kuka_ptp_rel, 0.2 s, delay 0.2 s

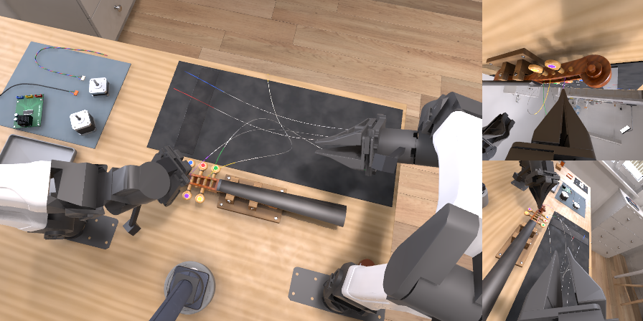R joints -11 2 112 82 26 26, 289 -180 205, 5 91 -42, 72 26 65, 16. L joints 71 -29 147 18 116 22, 205 66 73, 62 -44 -65, 60 80 3, 0. Camera 45 -99 758, 32 9 -94, 25 -97 0

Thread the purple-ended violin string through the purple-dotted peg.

L: PTP_REL {A1 0.00, A2 0.37, A3 0.55, A4 -1.38, A5 0.00, A6 0.00}
